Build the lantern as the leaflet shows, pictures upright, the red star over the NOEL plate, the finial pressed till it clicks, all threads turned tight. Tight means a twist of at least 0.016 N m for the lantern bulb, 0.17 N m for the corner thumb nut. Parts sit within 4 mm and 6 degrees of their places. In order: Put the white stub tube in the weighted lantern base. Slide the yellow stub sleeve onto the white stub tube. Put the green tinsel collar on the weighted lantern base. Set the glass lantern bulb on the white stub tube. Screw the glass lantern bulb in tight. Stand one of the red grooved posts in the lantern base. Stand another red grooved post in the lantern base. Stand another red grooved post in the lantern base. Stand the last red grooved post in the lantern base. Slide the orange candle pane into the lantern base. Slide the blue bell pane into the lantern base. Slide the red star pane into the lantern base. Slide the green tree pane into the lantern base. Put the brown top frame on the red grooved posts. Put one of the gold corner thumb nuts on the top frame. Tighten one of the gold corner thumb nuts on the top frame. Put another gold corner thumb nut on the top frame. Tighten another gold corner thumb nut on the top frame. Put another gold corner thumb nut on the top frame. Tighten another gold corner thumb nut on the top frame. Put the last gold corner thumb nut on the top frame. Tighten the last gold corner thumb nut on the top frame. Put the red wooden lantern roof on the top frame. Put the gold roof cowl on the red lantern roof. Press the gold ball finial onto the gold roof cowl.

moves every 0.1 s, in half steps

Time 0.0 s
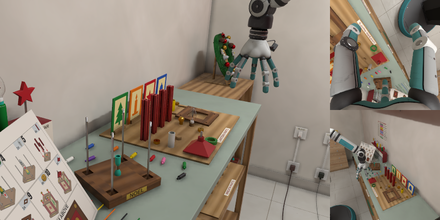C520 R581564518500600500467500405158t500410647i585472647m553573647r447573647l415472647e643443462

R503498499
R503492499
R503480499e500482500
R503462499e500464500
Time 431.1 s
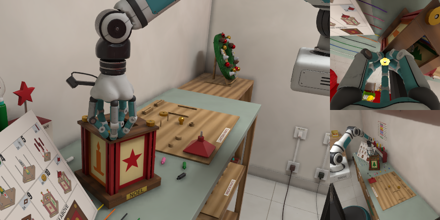C520 R474578428500600500586500552019t500482646i516494646m510514645r490514646l483495646e558466459

R503494502500498500500t500499500i501500500m500501500r500501500l499500500
R503494502500496500500
R503492502500492500500m500501500r500501500
R503492502499482502500t500500499i500500499m500501500r500500499l500500499
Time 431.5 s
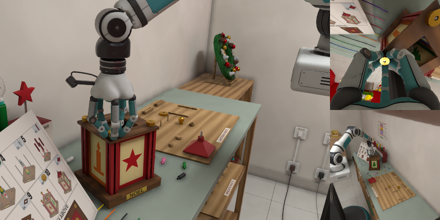C520 R474577428500600500583500556023t500480646i518494646m511515646r489516646l481494646e558466459

R503492499499448502500t500498499i502499499m502502499r498502499l498499499
R503494499500414500500t500494500i507498500m503504501r496504500l495498500
R504498500500398500500i507498501m503504501r496505501l494498501
R503500502500396500500i505499501m503504501l496498501
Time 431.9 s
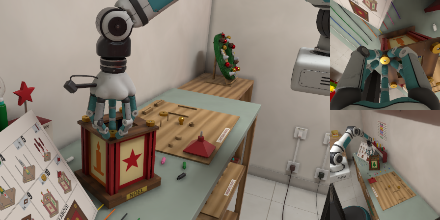C520 R474577428500600500544500590032t500475646i523492646m514518646r486519646l477493646e559465459

R502498501500396500500
R503496502500396500500
R503496502500394500500
R503496502500394500500
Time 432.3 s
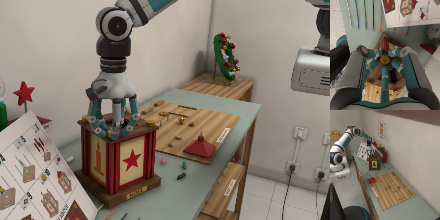C520 R474577428500600500459500591036t500474646i525492646m515521646r485521646l476492646e559465460

R503498499500396500500
R503498499500396500500
R503498502500394500500
R503498502500394500500
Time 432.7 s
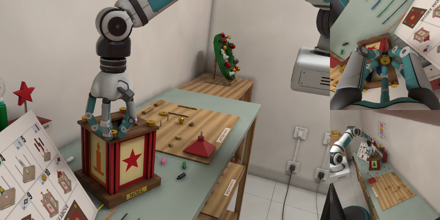C520 R474577428500600500411500545036t500474646i525492646m515521646r485521646l476492646e558465459

R503496502500396500500
R502496501500396500500
R502496501500394500500
R503498502500394500500
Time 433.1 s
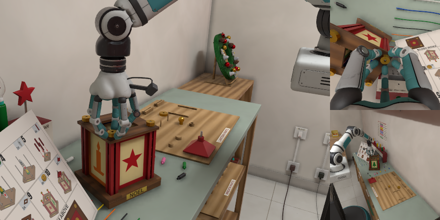C520 R474577428500600500408500460036t500474646i525492646m515521646r485521646l476492646e558465460

R504498500500396500500
R503496499500396500500
R502496501500394500500
R502498501500394500500
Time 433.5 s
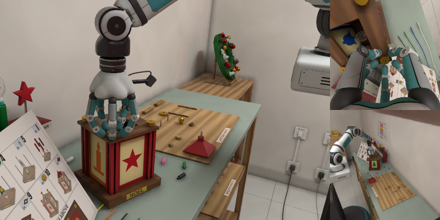C520 R474577428501600500462500407036t500474646i525492646m515521646r485521646l476492646e558465459

R503498502499396502500
R504496500499396502500
R503496502500394500500
R503500502502394501500
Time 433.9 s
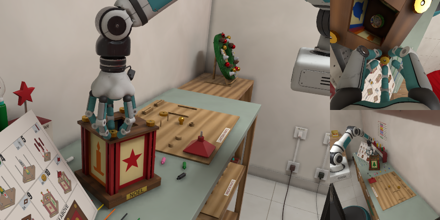C520 R474577428500600500538500408036t500474646i525492646m515521646r485521646l476492646e558465460

R502502501500396500500
R503500499500396500500
R503500502500396500500
R503498502499394502500
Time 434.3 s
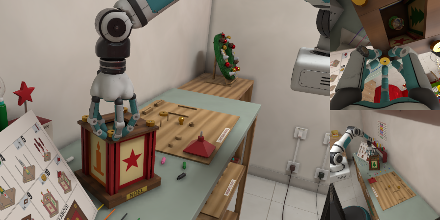C520 R474578428500600500592500461036t500474646i525492646m515521646r485521646l476492646e558466459

R503498502499394502500
R503498499500404500500
R503498499500442500500
hold
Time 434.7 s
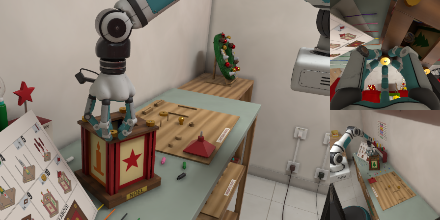C520 R474578427500600500599500515036t500474646i525492646m515521646r485521646l476492646e558466459

R503496502
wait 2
Rm500501500
Rt500503500i497501500m498498500r502497500l503501500
Rt500507500i495501500m496495500r503496500l504502500
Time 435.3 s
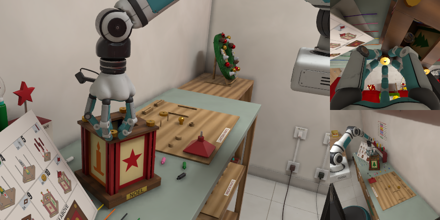C520 R474578428500600500599500515036t500474646i524492647m515521646r485521647l476492647e558465459

R503498502500502500500t500505500m495492500l504502500
R503498502500506500500t500504500i495502500m498496500r503496500l505502500
R503498502500520500500t500504500i495502500m497496500r503496500l505501500
R502498501500540500500t500502500i498501500m499500500r502498500l503501500
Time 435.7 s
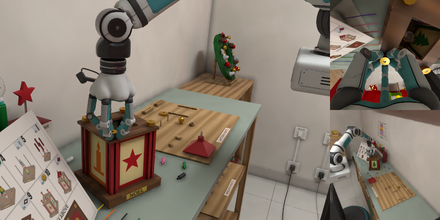C520 R474578428500600500600500508023t500480647i519494647m512515647r488516647l481494647e558465459

R502498501500570500500t500505497i493502496m494493496r505494496l508502496
R503500502500594500500t500510493i485505490m489486490r509487490l515505490
R503500502500606500500t500514492i480507487m486482486r512482487l520506487
R503498502500608500500t500514492i482506488
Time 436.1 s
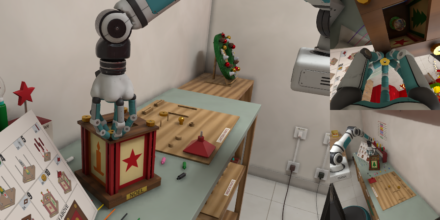C520 R474578428500600500590500457020t500482645i516494645m511513646r490515645l483495646e558466459

R503496502500608500500t500513493r511484488l519505488
R502496501500608500500
R502496501500608500500i483507489l519504488
R503496502502608501500
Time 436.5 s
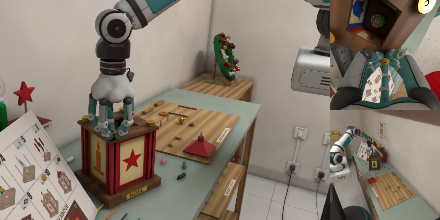C520 R474578428500600500532500405019t500482645i516494645m511513646r490514645l483496645e558466459

R503496502502608501500
R503496502500608500500
R503496502500608500500
R503496502500606500500
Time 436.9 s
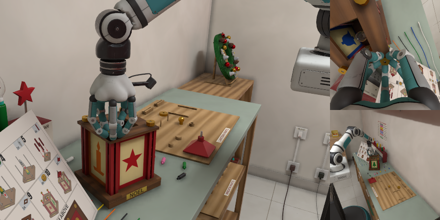C520 R474578428500600500445500416019t500482645i516494645m511513646r490514645l483495645e558466459

R503496502500606500500m485484487l519503489
R503496502499608502500
R503496502499608502500
R503496502500608500500
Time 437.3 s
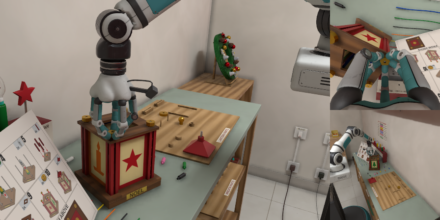C520 R474578428500600500402500480019t500482645i516495645m511513646r489514645l483495645e558465459

R503496502500608500500
R503496502500608500500
R503496502500608500500
R503496502500608500500
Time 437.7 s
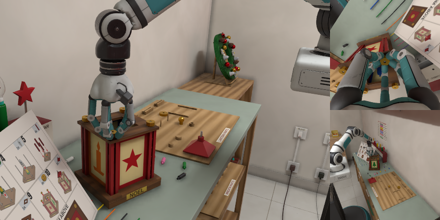C520 R474578428500600500417500556019t500482645i516495645m510513646r489514645l483494645e558466459

R503496502500608500500
R503496502499608502500
R503496502499608502500i483506490r511485489l518505488
R503496502500606500500
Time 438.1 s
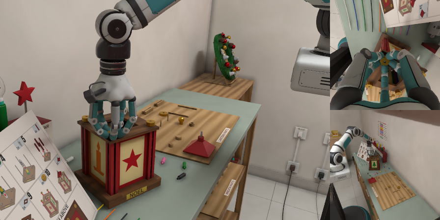C520 R474578428500600500473500596019t500482645i516495645m510513645r489514645l483494645e558466459

R503496502500606500500
R504496500500608500500
R504496500500608500500
R503496502500608500500
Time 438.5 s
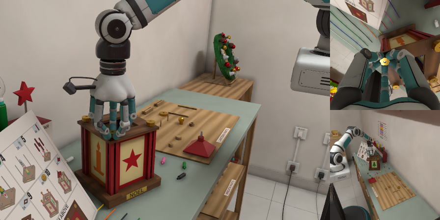C520 R474578428500600500558500581019t500482645i516495645m510513645r489514645l483494645e558466459

R503496502500588500500
R503496502500546500500i483505490r512486489
hold
hold
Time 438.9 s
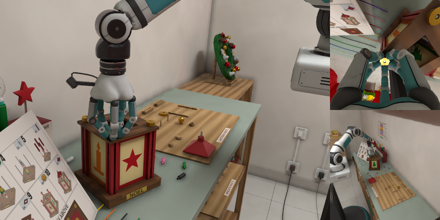C520 R474578428500600500585500552019t500482645i516495645m510513645r489514645l483494645e558466459

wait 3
R504496500
hold
hold
Rt500508496i491503495m492491493r507492495l511503495
Rt500501500i499500500m499499500r501499500l501500500
R503494502t500499500i501500500m500501500r500501500l499500500
